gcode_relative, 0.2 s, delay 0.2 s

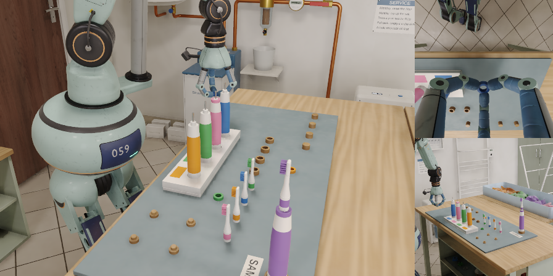R 209 244 103, 0 1 -100, 17 99 1, 16, tips 0 -17 132, 14 8 132, -13 8 132. Base. Camera 895 -604 486, -58 69 -43, 76 64 0

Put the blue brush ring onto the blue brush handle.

G91 G1 X22.5 Y-26.2 Z31.1 A0.0 B0.0 C0.0 S1.2
